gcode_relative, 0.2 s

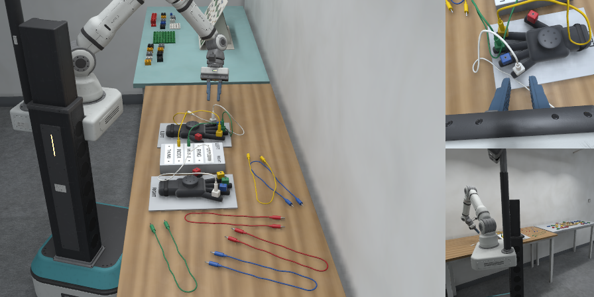R 214 -488 118, -55 -10 -83, -19 98 1, 28. Base. Camera -1698 -1009 1051, 84 21 -51, 25 -97 1

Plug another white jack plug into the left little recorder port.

G91 G1 X16.5 Y10.5 Z25.1 A11.5 B-4.6 C5.1 S28.4
